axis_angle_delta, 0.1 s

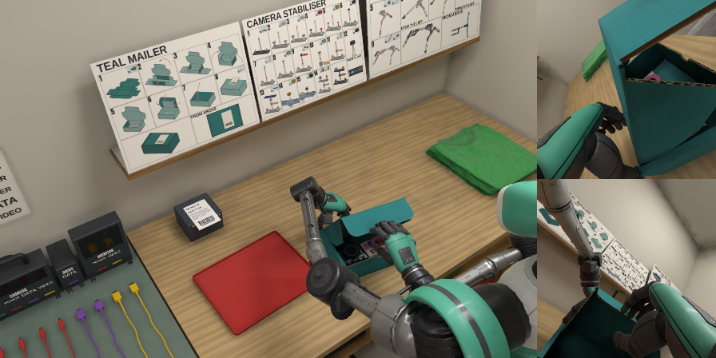R 432 57 1014, 87 -2 -49, 49 -1 87, 30, tips 15 24 125, 21 69 125, 4 69 125, -13 70 122, -27 71 109. L 612 86 910, 11 0 -99, -3 100 0, 67, tips 14 -6 124, 21 -87 126, 4 -89 125, -12 -89 122, -27 -90 109. Base. Camera -273 661 2019, 69 -29 -66, -40 -92 -2

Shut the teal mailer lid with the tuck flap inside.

right position: -1.5 0.1 1.8; rotation: 0.00 1.00 0.00 8.7; gripper: 2.9; thumb: 0.0 0.0 0.0; index: 0.0 0.0 0.0; middle: 0.0 0.0 0.0; little: 0.0 0.0 0.0
left position: 0.0 0.0 0.0; rotation: 0.65 -0.31 -0.70 0.1; gripper: 6.8; thumb: 0.1 0.0 0.0; index: 0.0 0.0 0.0; middle: 0.0 0.0 0.0; ring: 0.0 0.1 -0.1; little: -0.1 -0.1 0.0
base: 0.0 0.0 0.0
